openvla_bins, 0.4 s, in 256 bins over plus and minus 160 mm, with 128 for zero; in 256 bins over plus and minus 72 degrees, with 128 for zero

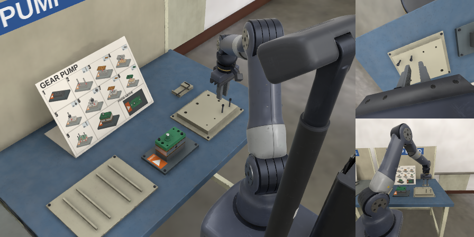R 172 -93 1520, -2 74 67, -71 46 -53, 23. Base. Camera 1081, 2 -74 -67

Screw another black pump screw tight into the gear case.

133 141 146 128 115 116 53 128 128 128
